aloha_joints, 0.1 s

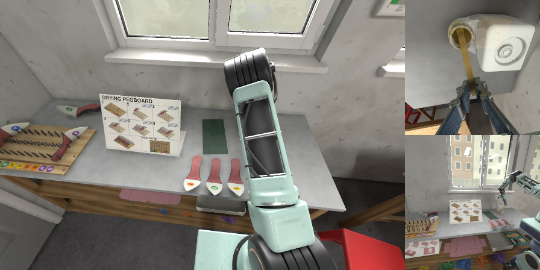R joints -17 57 -30 70 -4 53 85, 667 -120 171, 6 -46 -89, 99 13 0, 13. Torso joints 404. Base. Head 6 49. Camera -2 143 757, 66 7 -75, 10 -99 0
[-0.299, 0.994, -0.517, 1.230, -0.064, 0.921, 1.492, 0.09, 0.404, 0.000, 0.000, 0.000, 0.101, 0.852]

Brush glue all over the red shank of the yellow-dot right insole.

[-0.295, 0.995, -0.514, 1.227, -0.062, 0.921, 1.489, 0.23, 0.404, 0.000, 0.000, 0.000, 0.098, 0.850]
